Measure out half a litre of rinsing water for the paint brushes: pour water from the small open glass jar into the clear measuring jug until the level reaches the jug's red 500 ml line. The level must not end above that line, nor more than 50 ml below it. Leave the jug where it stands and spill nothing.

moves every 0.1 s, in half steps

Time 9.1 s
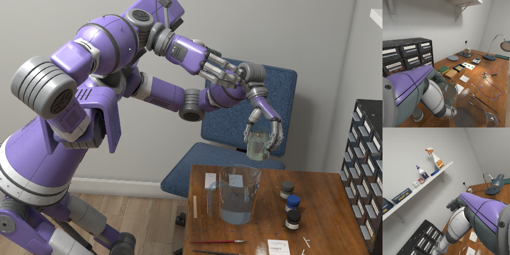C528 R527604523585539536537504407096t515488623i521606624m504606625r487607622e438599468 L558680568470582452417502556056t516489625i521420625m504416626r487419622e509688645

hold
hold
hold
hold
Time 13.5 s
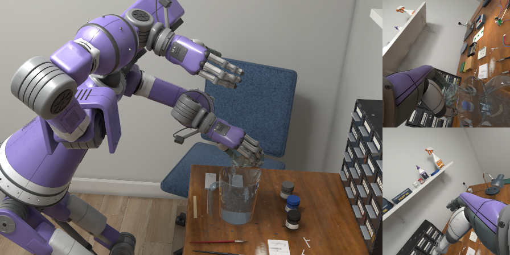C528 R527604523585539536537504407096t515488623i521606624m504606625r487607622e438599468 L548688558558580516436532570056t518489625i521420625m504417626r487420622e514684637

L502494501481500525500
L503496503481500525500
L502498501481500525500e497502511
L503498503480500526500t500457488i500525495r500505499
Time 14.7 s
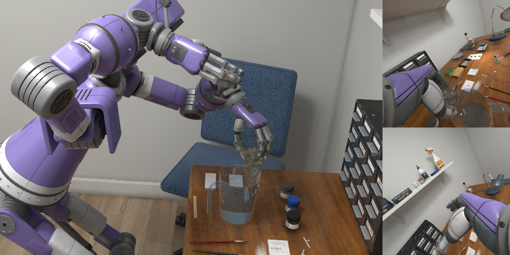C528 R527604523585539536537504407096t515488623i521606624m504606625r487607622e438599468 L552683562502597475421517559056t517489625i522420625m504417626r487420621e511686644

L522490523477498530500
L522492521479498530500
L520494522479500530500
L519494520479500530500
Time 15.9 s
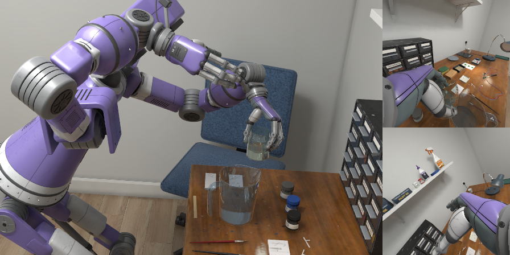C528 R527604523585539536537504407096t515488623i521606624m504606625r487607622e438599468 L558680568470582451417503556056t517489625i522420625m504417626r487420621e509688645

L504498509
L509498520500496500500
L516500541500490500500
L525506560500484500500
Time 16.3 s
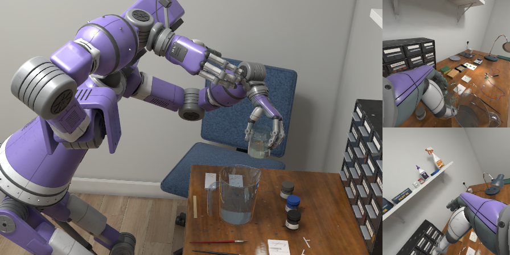C528 R527604523585539536537504407096t515488623i521606624m504606625r487607622e438599468 L560680573471582450415503553056t517489625i522420625m504417626r487420621e508688647

L533522576500480500500
L536540586500476500500
L532560581500474500500
L530574571500472500500
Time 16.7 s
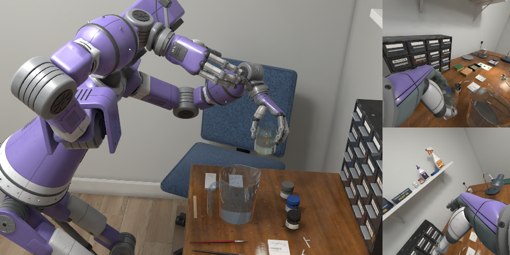C528 R527604523585539536537504407096t515488623i521606624m504606625r487607622e438599468 L566686587478582446409503541056t517489625i522420625m504417626r487420621e502692656

L524590558500472500500t502457488i498525495r502505500
L518598547502472500500
L510602533502474500500
L507596521500476500500
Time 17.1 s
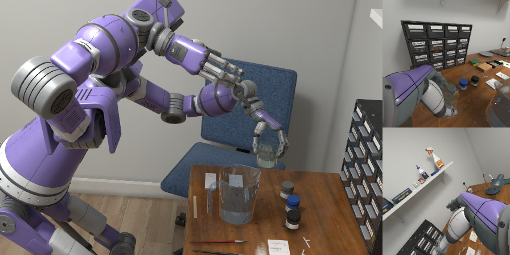C528 R528604523585539536537504407096t515488623i521606624m504606625r487607622e438599468 L571705598489582444403502522056t517489625i521420625m504417626r488420622e491701661

L503586514500478500500
L502566508500484500500
L500544502500492500500
L500532500500496500500
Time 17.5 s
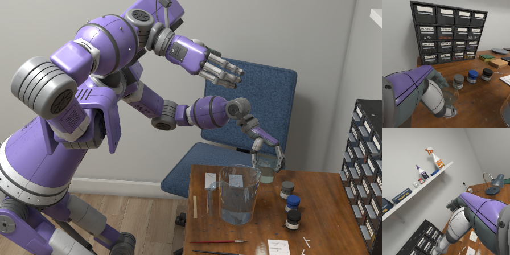C528 R527604523585539536537504407096t515488623i521606624m504606625r487607622e438599468 L572722601497582442400502508056t517489625i520420625m504417626r488420622e484707661

L500518500
L500512500
hold
hold
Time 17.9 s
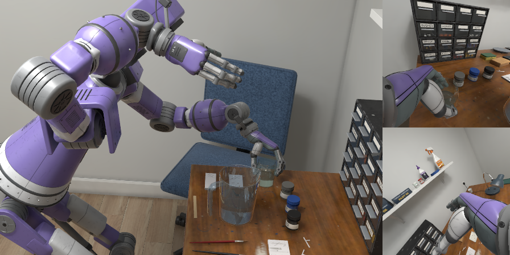C528 R527604523585539536537504407096t515488623i521606624m504606625r487607622e438599468 L572725601498582442400502508056t518489625i521420625m504417626r488420622e483708660

hold
L500502500t500477497i500513499m500508499r500503500
Lt499500500i500501500m500501500r500499500
Lt500501500i500499500m500499500
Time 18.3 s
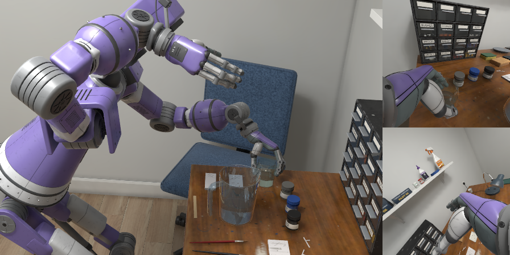C528 R527604523585539536537504407096t515488623i521606624m504606625r487607622e438599468 L572725601498582442400502508057t518490625i521419626m504416626r487420622e483708660

Lt500501500i500498500m500498500r500498500
Lt500501500i500498500m500498500r500497500
Lt500502500i500497500m500497500r500497500
Lt498508499i500492500m500492500r500492500
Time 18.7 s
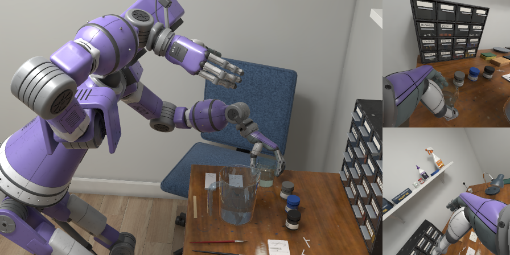C528 R527604523585539536537504407096t515488623i521606624m504606625r487607622e438599468 L572725601497582442400502508062t518492625i521417626m504414626r488417622e483708660

Lt498511500i500488500m500488500r500488500
Lt498512500i500486500m500486500r500486500
Lt498507500i500492500m501492500r500491500
Lt499502500m501498500
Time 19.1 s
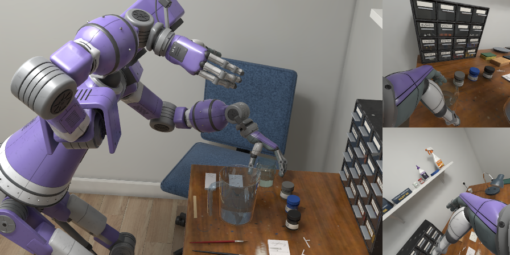C528 R527604523585539536537504407096t515488623i521606624m504606625r487607622e438599468 L572725601497582442400502508090t516505625i521401626m504399626r487402622e483708660

Lm500502500
hold
hold
L499496504
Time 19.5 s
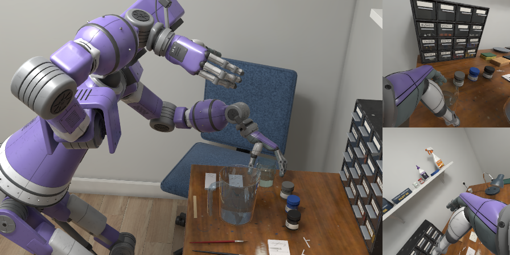C528 R527604523585539536537504407096t515488623i521606624m504606625r487607622e438599468 L572725601497582442400502508089t515505625i521401626m504401626r487401622e483708660

L500488508
L500474516
L502454526
L503436536
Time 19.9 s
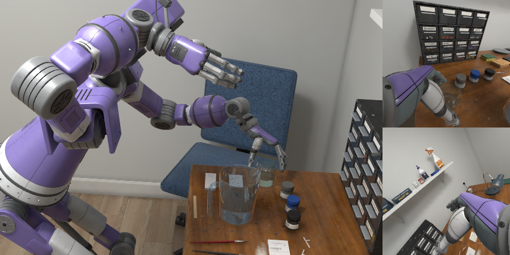C528 R527604523585539536537504407096t515488623i521606624m504606625r487607622e438599468 L572720604498582442400502508089t515505625i521401626m504401626r487401622e484706662

L502418541
L501408539
L502404534
L501410529
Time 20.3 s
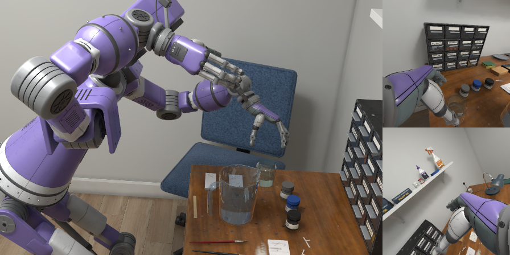C528 R527604523585539536537504407096t515488623i521606624m504606625r487607622e438599468 L573701612498582442400502508089t515505625i521401626m504401626r487401622e488698668

L501420520
L501438512
L501460506
L500478502
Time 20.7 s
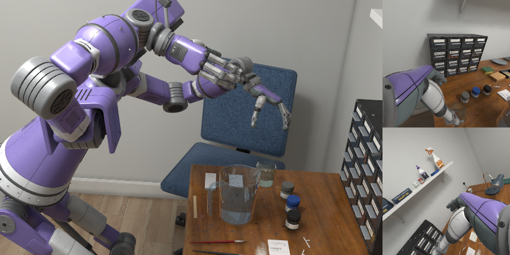C528 R527604523585539536537504407096t515488623i521606624m504606625r487607622e438599468 L573688615498582442400502508089t515505625i521401626m504401626r487401622e492692669

hold
hold
L500500500
hold
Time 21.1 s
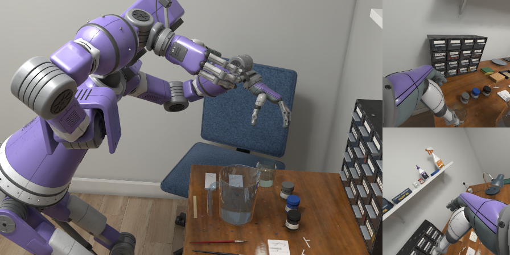C528 R527604523585539536537504407096t515488623i521606624m504606625r487607622e438599468 L573687615497582442400502508089t515505625i521401626m504401626r487401622e493691669

hold
hold
hold
hold
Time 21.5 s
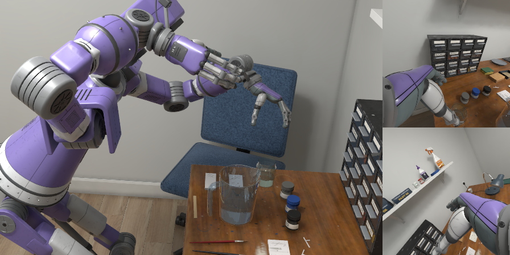C528 R527604523585539536537504407096t515488623i521606624m504606625r487607622e438599468 L573687615497582442400502508089t515505625i521401626m504401626r487401622e493691669

hold
hold
hold
hold
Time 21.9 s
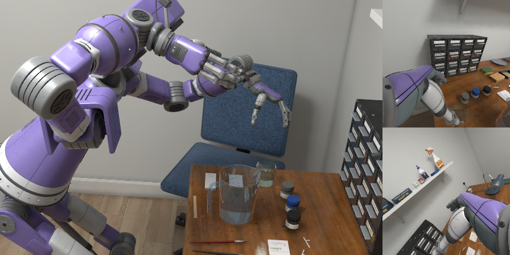C528 R527604523585539536537504407096t515488623i521606624m504606625r487607622e438599468 L573687615497582442400502508089t515505625i521401626m504401626r487401622e493691669

hold
hold
hold
hold
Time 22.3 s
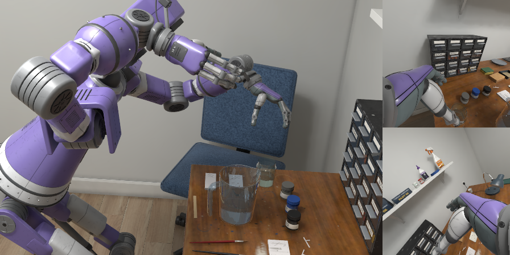C528 R527604523585539536537504407096t515488623i521606624m504606625r487607622e438599468 L573687615497582442400502508089t515505625i521401626m504401626r487401622e493691669

done
